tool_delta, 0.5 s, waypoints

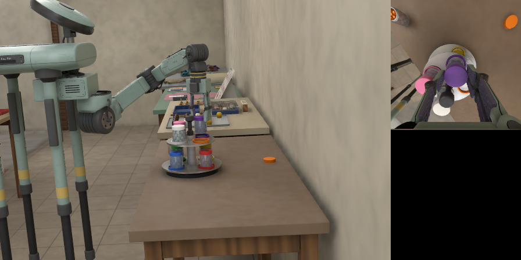R 1 331 1900, 0 100 0, 89 0 -45, 47. Base. Camera 539, -1 20 98, 100 5 0

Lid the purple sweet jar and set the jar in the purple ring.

R500500519500500500491 B500500500
